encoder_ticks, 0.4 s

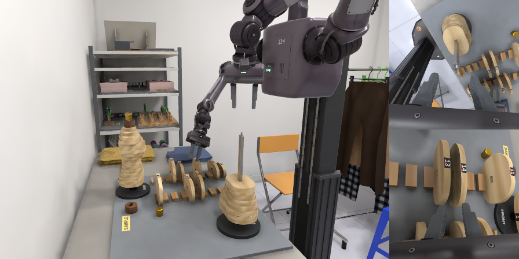R joints 10 75 -57 108 -18 -2 2, 389 -245 159, 38 49 -78, 90 -1 43, 25. L joints -25 136 35 132 -48 40 -132, 349 161 468, -13 -20 -97, 84 -55 0, 49. Torso joints 931. Base. Camera 736 898 580, -28 -93 -23, -96 29 0
2158,2904,1398,3274,1846,2030,2073,25,1761,3601,2445,3545,1498,2499,543,49,931,0,0,2048

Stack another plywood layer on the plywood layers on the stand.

2324,2833,1424,3039,1493,2168,2109,25,1762,3600,2445,3545,1498,2499,543,49,931,0,0,2048
